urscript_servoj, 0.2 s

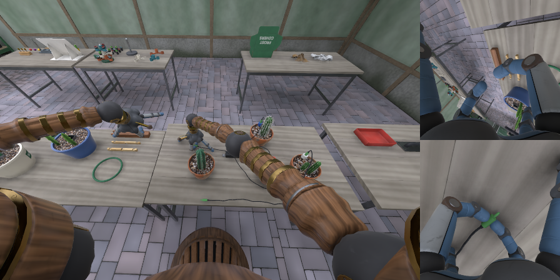R joints -14 64 -83 28 71 -70 62, 771 138 -2, 0 0 -100, 95 -31 0, 9, tips 0 -14 160, 141 0 162, 0 14 160, -141 0 162. L joints 77 92 -103 125 49 -64 91, 684 436 309, 57 13 -81, -69 -48 -55, 25, tips 0 22 163, 144 0 159, 0 -23 163, -140 0 163. Torso joints 449. Base. Camera 114 7 888, 63 2 -77, 3 -100 0
servoj([-0.2435, 1.1162, -1.4468, 0.4955, 1.2392, -1.2259, 1.0875]) # right
rq_move(244) # right
set_thumb([0.000, -0.014, 0.160]) # right
set_index([0.141, 0.000, 0.162]) # right
set_middle([0.000, 0.014, 0.160]) # right
set_ring([-0.141, 0.000, 0.162]) # right
servoj([1.3497, 1.6011, -1.7981, 2.1791, 0.8603, -1.1091, 1.5816]) # left
rq_move(222) # left
set_thumb([0.000, 0.022, 0.163]) # left
set_index([0.144, 0.000, 0.159]) # left
set_middle([0.000, -0.023, 0.163]) # left
set_ring([-0.140, 0.000, 0.163]) # left
set_torso([0.449])
set_base([0.000, 0.000, 0.0000])

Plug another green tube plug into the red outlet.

servoj([-0.2458, 1.1154, -1.4467, 0.4908, 1.2393, -1.2244, 1.0863]) # right
rq_move(255) # right
set_thumb([0.000, -0.010, 0.158]) # right
set_index([0.134, 0.000, 0.167]) # right
set_middle([0.000, 0.005, 0.155]) # right
set_ring([-0.133, 0.000, 0.168]) # right
rq_move(221) # left
set_index([0.146, 0.000, 0.157]) # left
set_ring([-0.145, 0.000, 0.158]) # left
set_base([0.000, 0.000, -0.0002])
